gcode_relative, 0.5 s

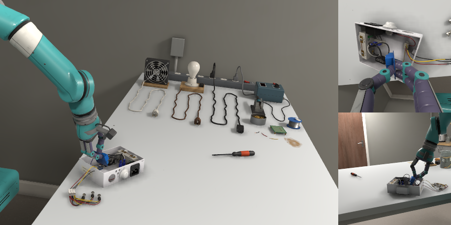R 155 -328 75, 37 -18 -91, -83 38 -41, 0, tips 0 -5 121, 10 5 123, -10 5 123. Camera -838 -581 573, 94 7 -34, 11 -99 11

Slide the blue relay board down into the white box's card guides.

G91 G1 X-1.4 Y1.0 Z0.7 A-0.5 B-1.0 C-1.7 S0.0
